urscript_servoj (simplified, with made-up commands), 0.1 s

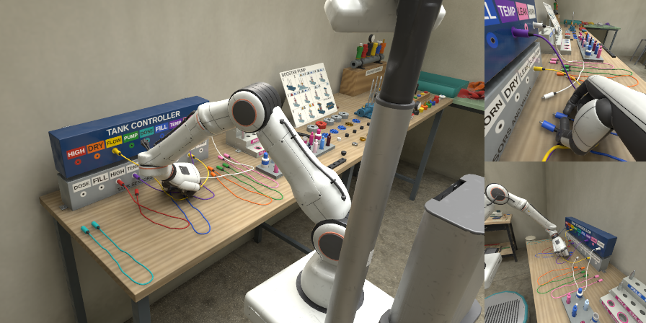R joints -19 39 94 -77 69 147, 736 33 -2, 50 -8 -86, -17 -99 0, 0, tips 25 52 154, 26 79 156, 9 62 91, -14 58 81, -31 59 73. Torso joints 474. Base. Camera -294 652 746, 66 -60 -46, -65 -76 6
servoj([-0.3301, 0.6817, 1.6382, -1.3422, 1.2010, 2.5698])
rq_move(255)
set_thumb([0.025, 0.052, 0.154])
set_index([0.026, 0.079, 0.156])
set_middle([0.009, 0.062, 0.091])
set_ring([-0.014, 0.058, 0.081])
set_little([-0.031, 0.059, 0.073])
set_torso([0.474])
set_base([0.000, 0.000, 0.0000])

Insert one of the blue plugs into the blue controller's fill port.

servoj([-0.3322, 0.6579, 1.6523, -1.3412, 1.2081, 2.5567])
rq_move(254)
set_thumb([0.026, 0.064, 0.148])
set_index([0.028, 0.067, 0.150])
set_middle([0.009, 0.064, 0.089])
set_ring([-0.015, 0.060, 0.080])
set_little([-0.030, 0.059, 0.072])
set_base([0.000, 0.000, 0.0002])
